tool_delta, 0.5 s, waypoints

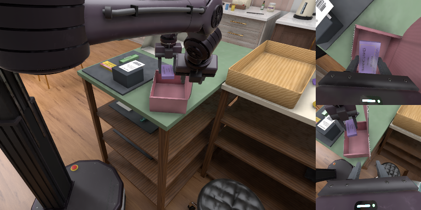R 115 325 557, 6 82 57, 100 -1 -9, 45. L 47 422 806, 0 100 0, 100 0 5, 54. Base. Camera 544, 1 61 79, 100 -1 0

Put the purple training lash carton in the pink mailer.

R499500500 L463509588500500517495 B500500500
